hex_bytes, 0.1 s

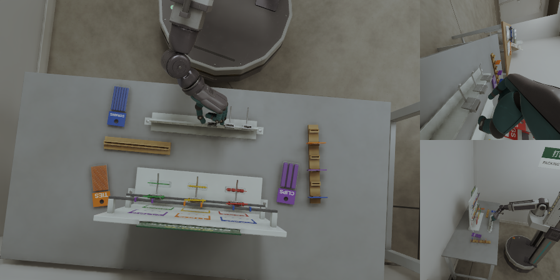R 11 1234 182, -6 75 -66, 100 0 -8, 22, tips 15 19 122, 15 76 123, 6 36 87, -9 32 78, -18 32 70. Base. Camera 2066, 0 99 10, 100 0 0

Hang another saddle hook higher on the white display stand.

8268028347DB81D7FAC4A800800800800800800800800800800800800800800800800800800
